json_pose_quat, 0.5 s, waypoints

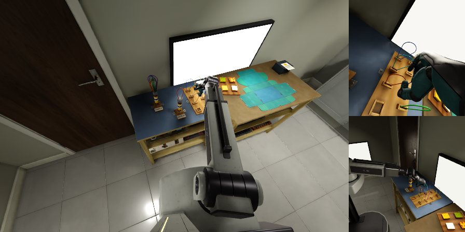R 713 -68 146, 0 0 -100, 99 13 0, 13, tips 17 25 104, 17 70 105, 6 37 87, -9 31 78, -18 32 70. Base. Camera 24 165 892, 55 -4 -84, -8 -100 0
{"arm": {"position": [0.713, -0.068, 0.146], "rotation": [0.000, -0.660, -0.751, -0.002], "gripper": 0.013, "thumb": [0.017, 0.025, 0.104], "index": [0.017, 0.070, 0.105], "middle": [0.006, 0.037, 0.087], "ring": [-0.009, 0.031, 0.078], "little": [-0.018, 0.032, 0.070]}, "base": [0.000, 0.000, 0.000]}

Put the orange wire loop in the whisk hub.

{"arm": {"position": [0.719, -0.065, 0.122], "rotation": [0.004, -0.664, -0.748, 0.000], "gripper": 0.004, "thumb": [0.018, 0.030, 0.104], "index": [0.018, 0.063, 0.104], "middle": [0.006, 0.036, 0.086]}}
